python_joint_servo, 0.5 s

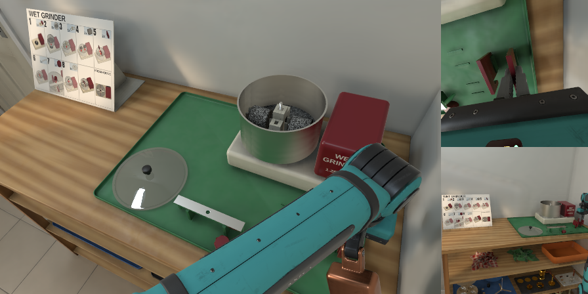R joints 13 5 95 2 77 152, 705 -136 76, 7 2 -100, 26 -97 0, 7. Base. Camera 383 -163 667, 43 50 -75, 67 -74 -10
arm.servo_j([0.220, 0.080, 1.659, 0.035, 1.337, 2.654])
arm.gripper.move(0.007)
base.move(0.000, 0.000, 0.000)

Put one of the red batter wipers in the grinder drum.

arm.servo_j([0.178, 0.097, 1.397, 0.032, 1.583, 2.671])
arm.gripper.move(0.000)
